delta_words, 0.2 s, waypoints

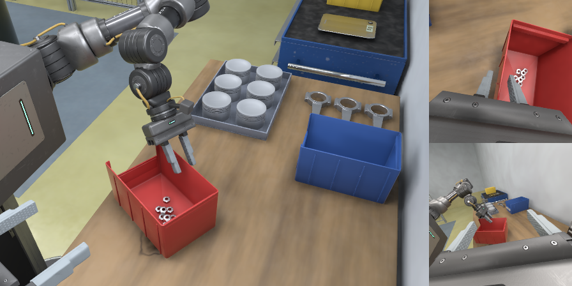R -208 442 323, 63 7 78, 78 -6 -62, 110. L -60 661 680, 36 83 -43, -77 0 -64, 33. Camera 1671, 1 66 75, 100 -2 0

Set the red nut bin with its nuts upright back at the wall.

R away 1 L up 1 tipaway 0 close 33
